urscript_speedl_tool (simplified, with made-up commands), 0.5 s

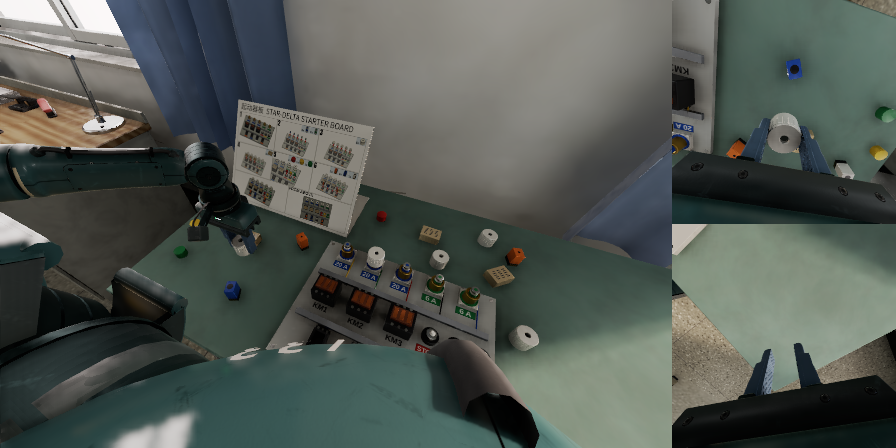R 521 378 -24, 0 100 0, 71 0 71, 29. L -212 441 350, 1 100 1, -92 1 39, 39. Base. Head 25 47. Camera 549, 0 73 68, 100 0 0

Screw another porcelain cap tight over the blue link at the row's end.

right: speedl(in_tool([0.000, 0.000, 0.000, 0.00, 0.00, 0.00]), a=5)
right: rq_move(189)
left: speedl(in_tool([-0.114, -0.230, 0.003, 0.00, 0.00, -1.82]), a=5)
left: rq_move(188)
set_base([0.000, 0.000, 0.000])
set_head([0.00, 0.00])
